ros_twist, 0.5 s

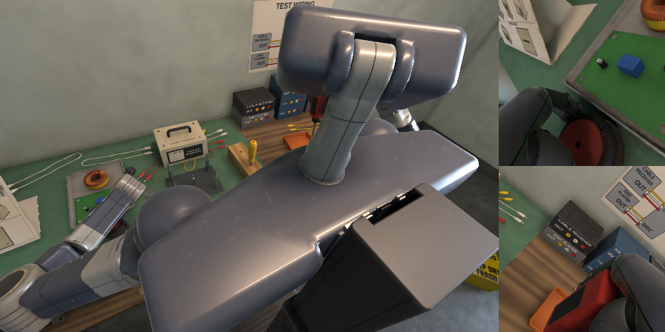R 396 -373 321, 0 0 -100, 100 0 0, 36, tips 16 13 124, 21 64 126, 4 64 127, -13 55 121, -28 56 109. L 434 383 24, 0 0 -100, -39 -92 0, 72, tips 14 -1 126, 24 -88 126, 6 -88 126, -10 -43 56, -22 -42 51. Base. Camera -118 230 789, 57 -38 -73, -48 -87 8

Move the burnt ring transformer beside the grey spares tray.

right_twist: {linear: {x: 0.000, y: -0.001, z: 0.000}, angular: {x: 0.00, y: 0.00, z: 0.00}}
right_gripper: {position: 0.021}
right_thumb: {thumb_x: 0.000, thumb_y: 0.000, thumb_z: 0.000}
right_index: {index_x: 0.000, index_y: 0.000, index_z: 0.000}
right_middle: {middle_x: 0.000, middle_y: 0.000, middle_z: 0.000}
right_ring: {ring_x: 0.000, ring_y: 0.000, ring_z: 0.000}
right_little: {little_x: 0.000, little_y: 0.000, little_z: 0.000}
left_twist: {linear: {x: -0.001, y: 0.000, z: -0.006}, angular: {x: 0.00, y: 0.00, z: 0.00}}
left_gripper: {position: 0.081}
left_thumb: {thumb_x: -0.002, thumb_y: 0.074, thumb_z: 0.001}
left_index: {index_x: 0.005, index_y: -0.050, index_z: 0.002}
left_middle: {middle_x: 0.000, middle_y: -0.048, middle_z: 0.007}
left_ring: {ring_x: 0.000, ring_y: 0.000, ring_z: 0.000}
left_little: {little_x: 0.000, little_y: 0.000, little_z: 0.000}
cmd_vel: {linear: {x: 0.000, y: 0.000}, angular: {z: 0.000}}
